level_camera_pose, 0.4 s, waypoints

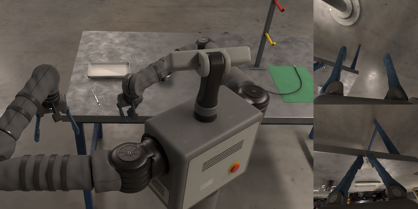R -94 1060 1195, -16 92 35, -91 0 -41, 16. L -320 913 909, 0 100 0, -96 0 -28, 124. Camera 1090, 3 64 77, 100 -4 0
R477765549484592535409500459016 L420728477500600500404500472124

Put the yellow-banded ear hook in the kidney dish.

R478765546480588543409500457016
